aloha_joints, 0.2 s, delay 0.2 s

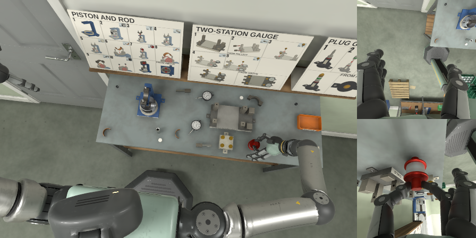R joints 78 80 -117 75 -41 42 -72, 424 -516 78, 16 57 -81, -96 27 0, 15, tips 0 -17 144, 23 78 145, 0 15 145, -23 78 145. L joints -7 141 8 98 -77 49 -159, 438 469 509, 0 0 -100, 0 -100 0, 126, tips 0 76 145, 23 -74 147, 0 -74 147, -23 -74 147. Torso joints 849. Base. Camera 165 -145 1307, 27 3 -96, 12 -99 0
[-0.119, 2.459, 0.137, 1.718, -1.347, 0.860, -2.769, 1.00, 0.000, 0.076, 0.145, 0.023, -0.074, 0.147, 0.000, -0.074, 0.147, -0.023, -0.074, 0.147, 1.367, 1.398, -2.050, 1.303, -0.713, 0.740, -1.261, 0.12, 0.000, -0.017, 0.144, 0.023, 0.078, 0.145, 0.000, 0.015, 0.145, -0.023, 0.078, 0.145, 0.849, 0.000, 0.000, 0.000]

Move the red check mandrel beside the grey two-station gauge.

[-0.120, 2.460, 0.138, 1.718, -1.346, 0.860, -2.769, 1.00, 0.000, 0.076, 0.145, 0.023, -0.074, 0.147, 0.000, -0.074, 0.147, -0.023, -0.074, 0.147, 1.351, 1.391, -2.048, 1.296, -0.694, 0.739, -1.252, 0.00, 0.000, 0.006, 0.132, 0.023, 0.078, 0.145, 0.000, -0.021, 0.124, -0.023, 0.078, 0.145, 0.849, 0.000, 0.000, 0.000]
